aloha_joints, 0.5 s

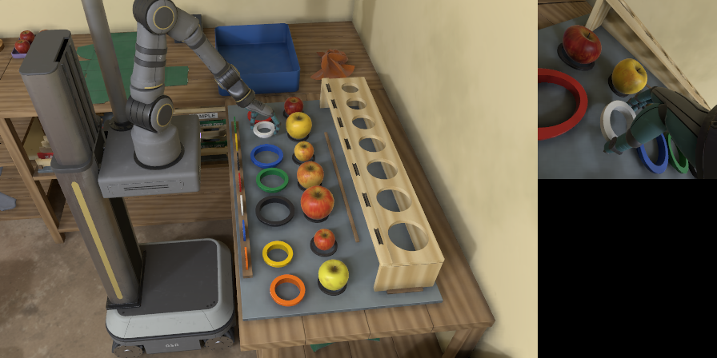R joints -55 9 -22 141 -79 27 125, 384 118 50, 2 -1 -100, 94 -33 2, 67, tips 13 -1 105, 18 80 107, 3 77 105. Torso joints 512. Base. Camera 281 -1105 1028, 7 71 -70, 100 -10 0
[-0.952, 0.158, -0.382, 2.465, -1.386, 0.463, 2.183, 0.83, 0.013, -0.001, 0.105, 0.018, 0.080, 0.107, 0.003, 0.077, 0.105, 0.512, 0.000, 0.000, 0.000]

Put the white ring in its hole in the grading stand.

[-0.867, 0.161, -0.350, 2.114, -0.850, 0.640, 1.582, 0.64, 0.013, 0.007, 0.106, 0.017, 0.079, 0.107, 0.003, 0.069, 0.104, 0.512, 0.000, 0.000, 0.000]
